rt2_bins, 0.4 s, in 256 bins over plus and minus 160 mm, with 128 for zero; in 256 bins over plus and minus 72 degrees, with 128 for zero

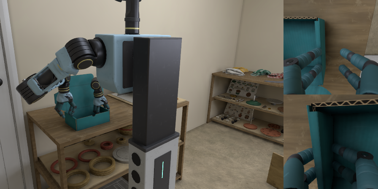R 461 -99 25, 0 -18 -98, 3 98 -18, 4, tips 18 -13 129, 19 7 127, -19 8 127, -19 -13 129. L 464 142 90, 0 -3 -100, 2 100 -3, 33, tips 18 25 131, 19 -24 131, -19 -25 131, -19 24 131. Base. Camera -687 622 565, 70 -65 -28, -68 -74 2

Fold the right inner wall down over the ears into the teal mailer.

0 128 128 128 128 128 128 189 128 118 130 128 142 132 128 142 132 128 116 131 128 128 128 128 128 128 158 128 128 128 128 128 129 128 128 128 128 128 128 128 128 128
